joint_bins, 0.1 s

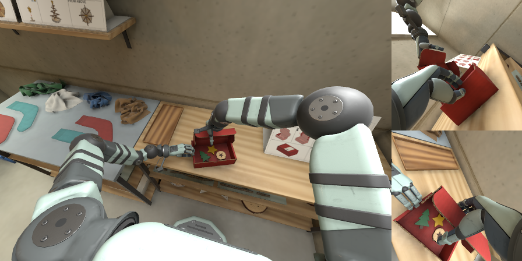R joints 118 -7 46 87 37 -6 -14, 510 52 970, -20 -8 -98, 91 35 -21, 76, tips 13 -5 105, 17 84 106, 3 84 105, -11 84 102. L joints 66 46 44 80 -50 -29 -104, 457 134 844, 27 -64 -72, -27 67 -70, 11, tips 13 -33 102, 18 -55 105, 4 -58 105, -11 -53 102. Torso joints 799. Base. Head 14 53. Camera 124 21 1524, 58 15 -80, 25 -97 0

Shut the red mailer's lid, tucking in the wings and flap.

129 130 128 139 128 136 133 239 128 128 128 128 128 128 128 128 128 128 128 128 128 128 128 128 128 128 128 0 128 128 128 128 128 128 128 128 128 128 128 128 128 128 128 128 128 128
